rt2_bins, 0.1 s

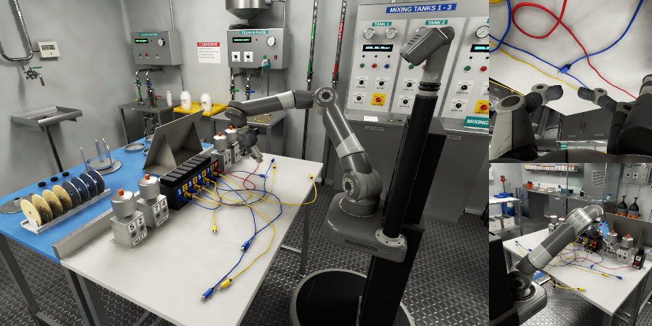R 562 -100 96, -27 -25 -93, 76 -65 -5, 24, tips 0 -25 158, 30 125 157, 0 22 160, -30 125 157. Base. Camera 48 1048 668, 41 -81 -42, -90 -45 -2

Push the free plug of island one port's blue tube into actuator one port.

0 128 128 127 126 127 114 215 128 128 128 128 128 128 128 128 128 128 128 128 128 128 128
